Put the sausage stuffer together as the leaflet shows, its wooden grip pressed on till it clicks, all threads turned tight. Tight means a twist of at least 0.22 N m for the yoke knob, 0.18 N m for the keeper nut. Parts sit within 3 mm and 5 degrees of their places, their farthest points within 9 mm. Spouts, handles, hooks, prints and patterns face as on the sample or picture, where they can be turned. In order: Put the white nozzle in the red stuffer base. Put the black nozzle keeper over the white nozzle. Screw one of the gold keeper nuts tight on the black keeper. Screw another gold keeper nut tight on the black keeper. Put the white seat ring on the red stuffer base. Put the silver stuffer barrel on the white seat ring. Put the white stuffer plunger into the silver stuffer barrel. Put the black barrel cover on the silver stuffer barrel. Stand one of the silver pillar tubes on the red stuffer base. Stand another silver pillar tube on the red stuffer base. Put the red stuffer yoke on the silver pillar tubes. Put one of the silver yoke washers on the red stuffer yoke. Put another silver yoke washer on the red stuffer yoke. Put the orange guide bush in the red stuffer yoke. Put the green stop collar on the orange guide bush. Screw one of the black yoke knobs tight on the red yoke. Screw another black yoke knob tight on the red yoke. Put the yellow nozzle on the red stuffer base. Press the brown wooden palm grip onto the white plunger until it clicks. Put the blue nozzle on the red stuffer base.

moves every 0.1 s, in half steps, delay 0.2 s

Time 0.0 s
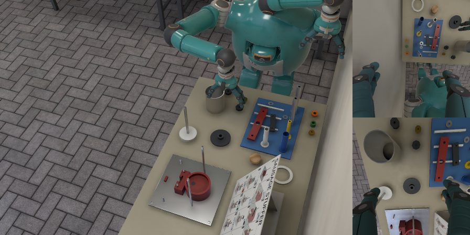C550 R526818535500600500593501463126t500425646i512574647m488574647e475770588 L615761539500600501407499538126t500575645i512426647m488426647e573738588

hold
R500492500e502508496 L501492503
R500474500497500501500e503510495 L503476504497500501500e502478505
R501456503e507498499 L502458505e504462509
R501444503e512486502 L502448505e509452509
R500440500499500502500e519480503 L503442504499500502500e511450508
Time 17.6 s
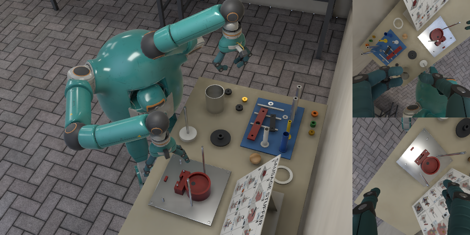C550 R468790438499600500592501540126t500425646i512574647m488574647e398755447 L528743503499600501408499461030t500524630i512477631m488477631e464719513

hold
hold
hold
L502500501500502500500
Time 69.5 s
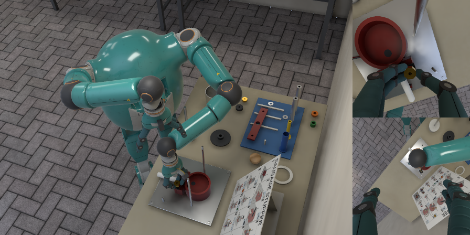C550 R468753438499600500592501539126t500425646i512574647m488574647e403721463 L470844452504600496419501441015t500516645i512484646m488484646e526769498

L499502502505616494500
L499500502505616494500
L501500503505616494500
L502500501505616494500
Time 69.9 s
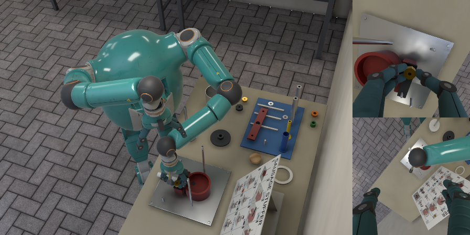C550 R468753438499600500592501539126t500425646i512574647m488574647e403721463 L470844453504600495403505524015t500516645i512484647m488483646e526768498

L502500501505616494500
L502500501505616494500
L503500499505616494500
L503502499505616494500t500493498i500507498m500507498
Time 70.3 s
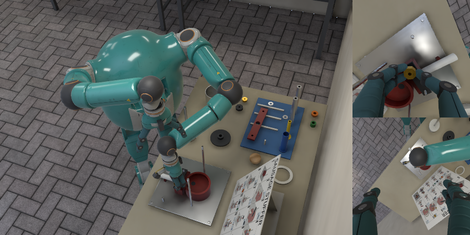C550 R468753438499600500592501539126t500425646i512574647m488574647e403721463 L470844453504600495457506590015t500516645i512484646m488483646e527768499

L503502499505616494500t500498499i500502499m500502499
L503500499505608494500t500501500i500499500m500499500
L501502498505570496500t500502500i500498500m500498500
Lt500503500i500497500m500497500
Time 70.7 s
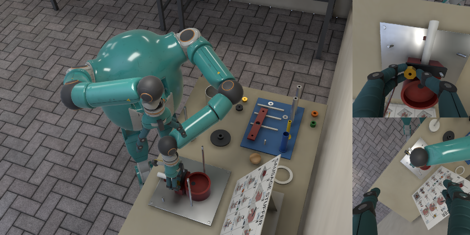C550 R468753438499600500592501539126t500425646i512574647m488574647e403721463 L470844453504600495541503591016t500517645i512484646m488483646e527768499

L500500500
hold
L500500500499492502500t500501500i500499500
L499498502496452503500i500499500e500492500
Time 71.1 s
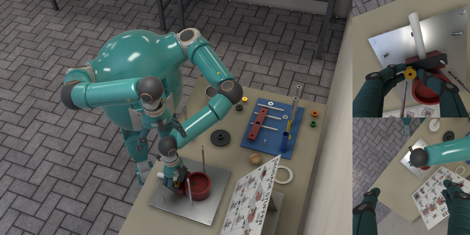C550 R468753438499600500592501539126t500425646i512574647m488574647e403721462 L471844453504600495567501574022t500520645i512481647m488480646e527768499

L499496502495408504500t500501500
L497498501495388506500
L497500501495384506500
L497500501495384506500
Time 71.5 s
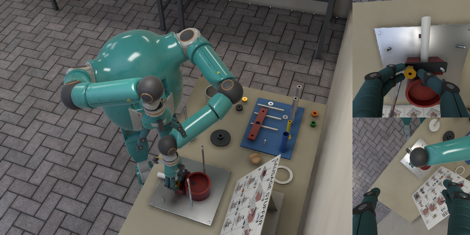C550 R468753438499600500592501539126t500425646i512574647m488574647e403721463 L470844453504600495537503593024t500521645i512480647m488480646e527767499

L496500498495384506500
L496500498495384506500
L498500499495384506500
L498500499495384506500e496496500
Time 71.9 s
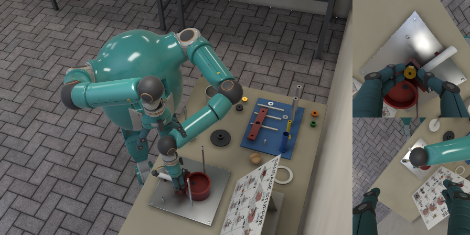C550 R468753438499600500592501539126t500425646i512574647m488574647e403721463 L470844453504600495452506588025t500521645i512480647m488480646e527768498

L499500497495384506500
L500500496495382506500
L501502498495384506500
L501500498495384506500
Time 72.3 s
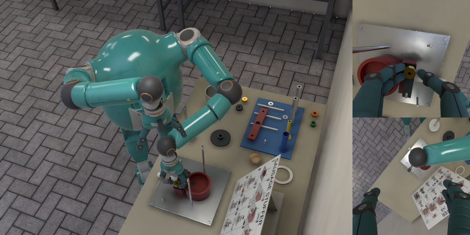C550 R468752438499600500592501539126t500425646i512574647m488574647e403721463 L469844453504600495402505519025t500521645i512480647m488480646e526767498

L501498498495384506500
L501500498495384506500
L502500496495384504500
L504500497495384504500e498496499
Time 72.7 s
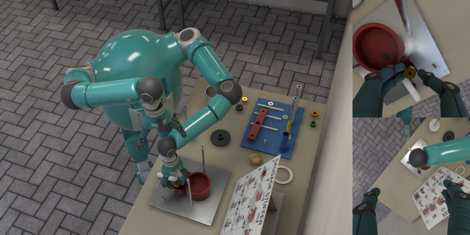C550 R468753438499600500592501539126t500425646i512574647m488574647e403721463 L470844452503600495423500436025t500521645i512480647m488480646e526769498

L503500499495384506500
L502500501493384505500
L502500501495384506500
L502500501495384506500
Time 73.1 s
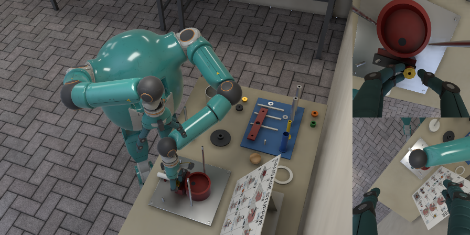C550 R468753438499600500592501539126t500425646i512574647m488574647e403721463 L470844452504600495500495400025t500521645i512479647m488480646e526769498

L504500502495384506500
L504500502495384506500
L502500501495384506500t500496500i500504500m500504500e500496500
L499500502495384506500i500505500m500505500
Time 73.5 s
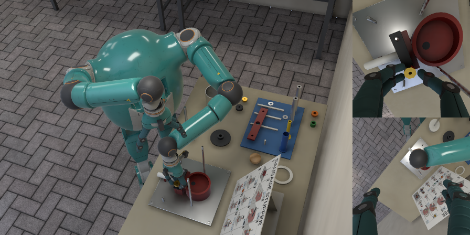C550 R468753438499600500592501539126t500425646i512574647m488574647e403721463 L471844452504600495577494436025t500521645i512479647m488479646e527769499

L499500502495392506500t500495500i500505500m500505500
L501502503498432504500t500501500i500499500m500505500
L502500501499474502500t500496499i500502499m500503499
L500500500500496500500t500493497i500505498m500505498
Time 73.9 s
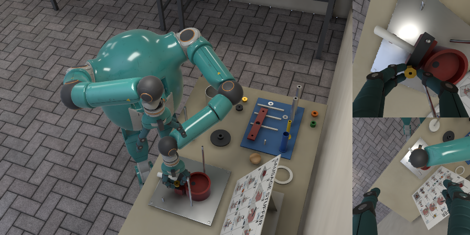C550 R468753438499600500592501539126t500425646i512574647m488574647e403721463 L471844452504600495599497516019t500519646i512483647m488483647e527769499

Lt500492497i500507498m500506497
L500500500500508500500t500492497i500507498m500507497
L501500498502550496500i500507498
L501500498505594496500
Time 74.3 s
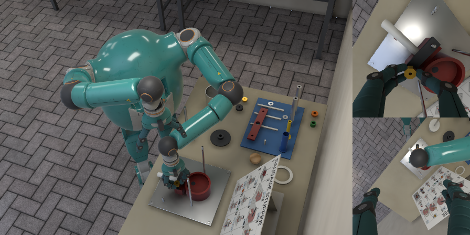C550 R468753438499600500592501539126t500425646i512574647m488574647e403721463 L471844453504600495596498527016t500517645i512483646m488484646e527769499

L499498497505614494500t500492497i500507498
L500500496505616494500
L499500497505618494500t500491497
L499498497505618494500i500508498m500507498
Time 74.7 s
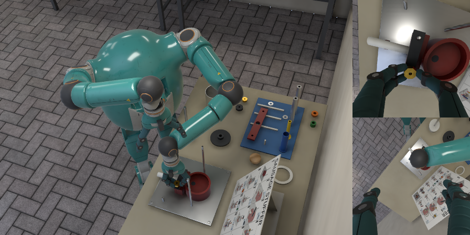C550 R468753438499600500592501539126t500425646i512574647m488574647e403721463 L471844452504600495595495470016t500517645i512484646m488484646e527769499

L497500496505618494500t500490496i500509497
L496500498505618494500m500508498
L496500498505618494500t500490496i500510496
L496500498505618494500m500509497
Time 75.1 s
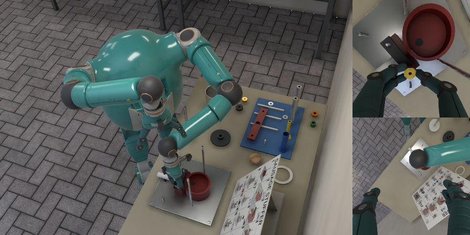C550 R468753438499600500592501539126t500425646i512574647m488574647e403721463 L470844452504600496536495407015t500516645i512483647m488484646e526769499

L497500501505618496500
L497500501505618496500e500490500
L497500501505618494500
L497500501504618493500
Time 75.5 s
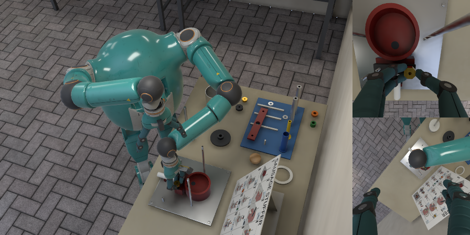C550 R468753438499600500592501539126t500425646i512574647m488574647e403721463 L470844452504600496450498413015t500516645i512483647m488484646e526769498

L499500502505618494500
L499500502505618494500
L499500502505618494500
L501500503505618494500
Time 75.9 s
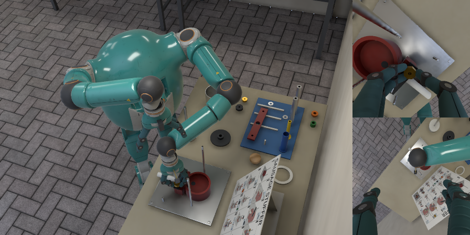C550 R468753438499600500592501539126t500425646i512574647m488574647e403721463 L470844453504600495401503485015t500516645i512483646m488484646e526768498

L502500501505616494500
L502500501505618494500
L502500501505618494500
L503500499505618494500
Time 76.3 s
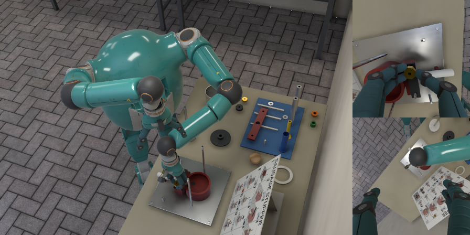C550 R468753438499600500592501539126t500425646i512574647m488574647e403721463 L470844453504600495426506567015t500516645i512484646m488484646e526768499

L503500499505618494500
L503500499505618494500t500493498i500508498m500507498
L503500499505618494500t500497499i500502499m500502499
L501500498505610494500t500501500i500499500m500499500
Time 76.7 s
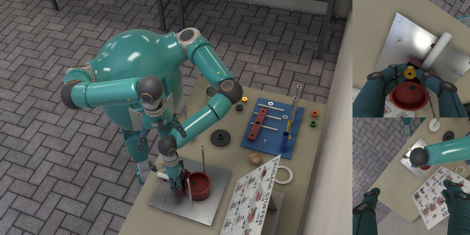C550 R468753438499600500592501539126t500425646i512574647m488574647e403721463 L470844453504600495505505600015t500516645i512484646m488484646e527768499

L501500498505568496500t500502500i500498500m500498500
L501500498501524498500t500502500i500497500m500497500
L500500500
hold
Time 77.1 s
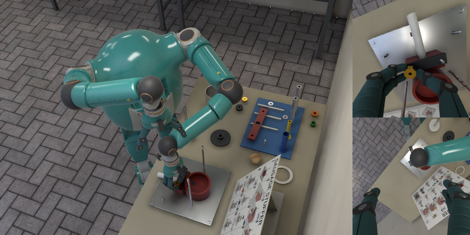C550 R468753438499600500592501539126t500425646i512574647m488574647e403721463 L471844453504600496571500570019t500518645i512482646m488483647e527768499

L500500500500492500500
L499500502498450504500t500501500m500499500
L497500501495406504500t500502500e498494499
L497500501495388506500m500499500
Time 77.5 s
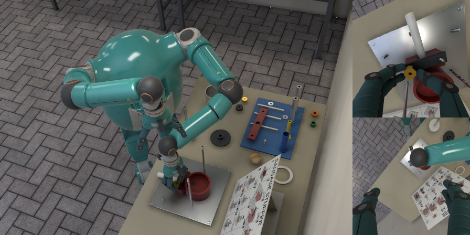C550 R468753438499600500592501539126t500425646i512574647m488574647e403721463 L471844453504600495571501571022t500519645i512480646m488481647e527768499

L497500501495384506500
L497500501495382506500t500501500
L497500501495382506500
L498500499495382506500
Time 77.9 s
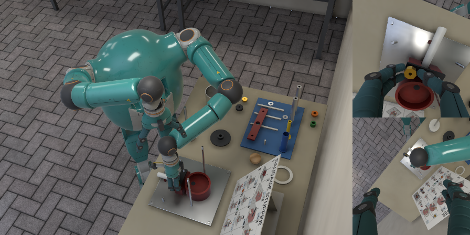C550 R468753438499600500592501539126t500425646i512574647m488574647e403721463 L470844453504600495500505600024t500521645i512480646m488480647e527767499

L498500499495382506500
L496500498495382506500
L497500496495382506500e495496497
L499500497495382506500
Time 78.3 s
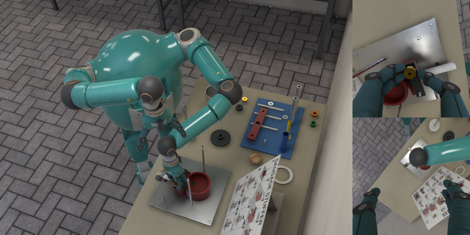C550 R468753438499600500592501539126t500425646i512574647m488574647e403721463 L470844453504600495422506563025t500521645i512480646m488480647e527768499

L499500497493382505500
L502500496495382506500
L502500496495382506500
L501500498495382506500
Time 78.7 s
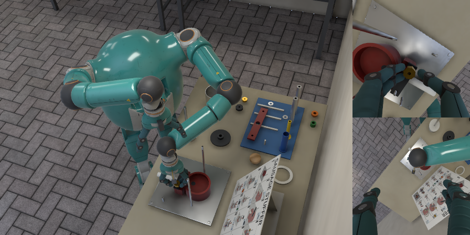C550 R468753438499600500592501539126t500425646i512574647m488574647e403721463 L469844452504600495402503479025t500522645i512480646m488479647e526768498

L501500498495382506500
L503500499495384506500
L503500499495382506500
L503500499495382506500e500496500
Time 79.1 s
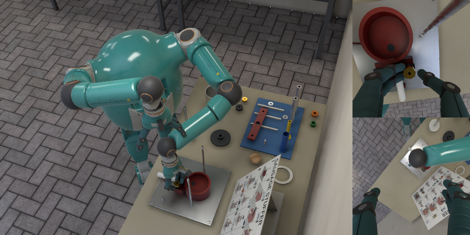C550 R468753438499600500592501539126t500425646i512574647m488574647e403721463 L470844452504600495455497411025t500522645i512479647m488479647e526769498

L504500500495384504500
L504498502495382506500
L501500503495382506500
L502500501495382506500
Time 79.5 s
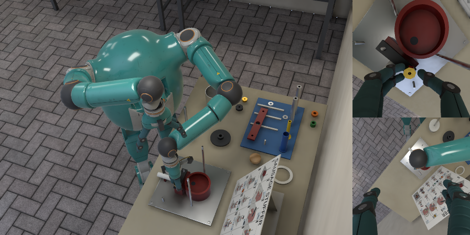C550 R468753438499600500592501539126t500425646i512574647m488574647e403721463 L470844452504600495541494409025t500522645i512479647m488479647e526769498

L502500501495382506500t500497500i500504500m500505500
L501500503495382506500t500496500i500505500
L501502503495390506500t500496500i500505500m500505500
L502500501496432503500t500496501i500499500m500506500
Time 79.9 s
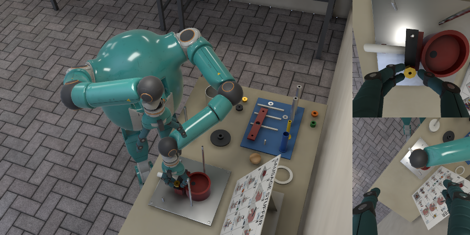C550 R468753438499600500592501539126t500425646i512574647m488574647e403721463 L471844452504600495597495475024t500521645i512480647m488480647e527770499

L500500500499476502500t500499500i500501500m500502499
L500500500500496500500t500496498i500505498m500505498
Lt500493496i500509497m500507497
L501500498500508500500t500493497i500508497
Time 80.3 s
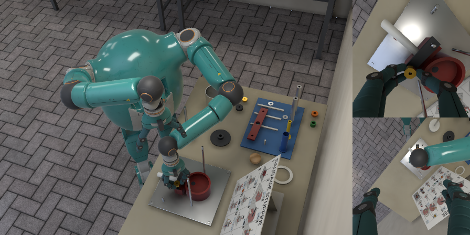C550 R468753438499600500592501539126t500425646i512574647m488574647e403721463 L471844453504600495596498527018t500518646i512482647m488484647e528770499

L501500498502550496500t500493498
L501500498505594496500i500507498e496490498
L500500496505614494500t500492497i500508498m500507498
L500500496505616494500t500493497i500507498m500506498
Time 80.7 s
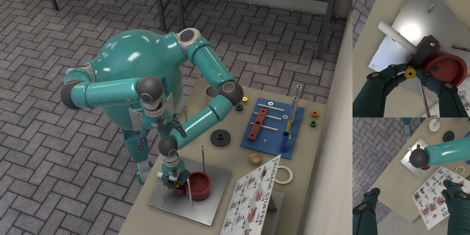C550 R468753438499600500592501539126t500425646i512574647m488574647e403721463 L471844453504600495599497512016t500517645i512483646m488485647e527770499

L499500497505618494500t500492497i500508498
L499500497505618494500t500491497m500507498
L499500497505618494500t500490496i500510497m500508497
L497500496505618494500m500509497
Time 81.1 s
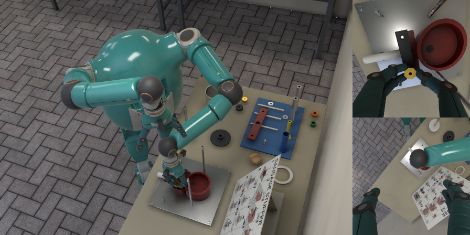C550 R468753438499600500592501539126t500425646i512574647m488574647e403721463 L470844452504600495573494432016t500517645i512483646m488485646e527769499

L496500498505618494500
L496500498504618493500
L498500499504618493500
L498500499505618494500
